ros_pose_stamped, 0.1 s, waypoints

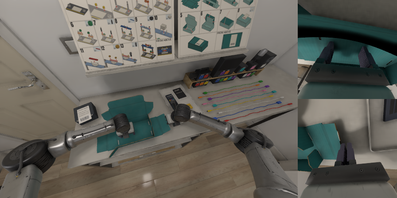R 461 -218 43, 20 15 -97, 3 -99 -15, 4. L 458 69 15, 0 0 -100, 2 -100 0, 70. Base. Head -14 54. Camera 232 -18 670, 57 -14 -81, -24 -97 0
right_pose: {position: {x: 0.4614, y: -0.2176, z: 0.0434}, orientation: {x: -0.992, y: -0.009, z: -0.101, w: 0.077}}
right_gripper: {position: 0.0043}
left_pose: {position: {x: 0.4585, y: 0.0692, z: 0.0148}, orientation: {x: 1.000, y: 0.008, z: 0.000, w: 0.000}}
left_gripper: {position: 0.0697}
base: {forward: 0.0000, left: 0.0000, turn_left: 0.000}
head: {pan: -0.243, tilt: 0.944}

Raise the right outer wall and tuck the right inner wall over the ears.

right_pose: {position: {x: 0.4592, y: -0.2040, z: 0.0650}, orientation: {x: -0.981, y: 0.001, z: -0.100, w: 0.167}}
right_gripper: {position: 0.0260}
left_pose: {position: {x: 0.4568, y: 0.0691, z: 0.0058}, orientation: {x: 1.000, y: 0.007, z: 0.000, w: -0.001}}
left_gripper: {position: 0.0702}
base: {forward: 0.0000, left: 0.0002, turn_left: 0.000}
head: {pan: -0.246, tilt: 0.944}
